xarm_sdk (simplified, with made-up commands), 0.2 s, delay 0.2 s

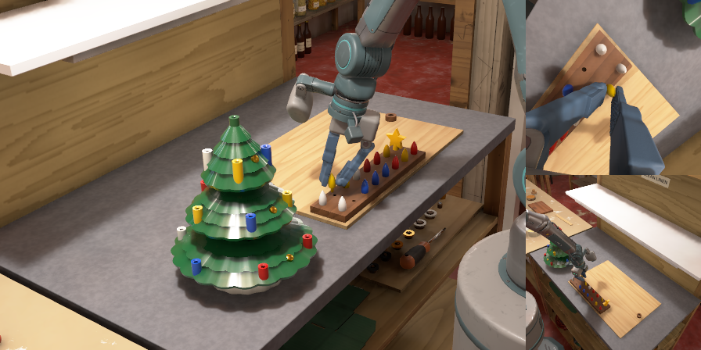R 476 58 56, 19 16 -97, 73 63 25, 13. Camera -447 891 690, 72 -53 -45, -61 -79 -6
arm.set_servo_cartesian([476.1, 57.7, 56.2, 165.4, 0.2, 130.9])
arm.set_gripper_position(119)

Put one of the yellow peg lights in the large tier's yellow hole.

arm.set_servo_cartesian([490.8, 119.9, 95.2, 165.6, 0.3, 145.0])
arm.set_gripper_position(84)
